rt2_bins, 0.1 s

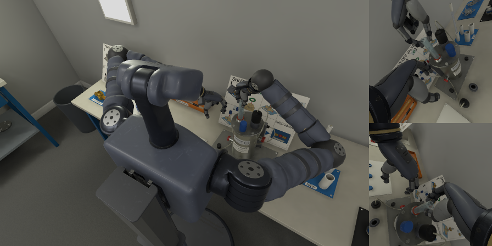R 490 -51 358, 0 0 -100, 72 70 0, 16, tips 15 30 124, 24 61 125, 6 62 125, -10 43 56, -22 41 51. L 435 51 294, -4 -9 -100, -79 61 -2, 60, tips 15 -9 125, 24 -84 125, 7 -84 125, -10 -41 65, -21 -39 59. Base. Camera -184 -274 1034, 51 43 -75, 53 -84 -12

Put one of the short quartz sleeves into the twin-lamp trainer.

0 128 128 117 128 128 124 250 128 128 128 128 128 128 128 128 128 128 128 128 128 128 128 120 123 115 134 126 131 96 128 128 128 128 128 128 128 128 128 128 128 128 128 128 128 128 128 128
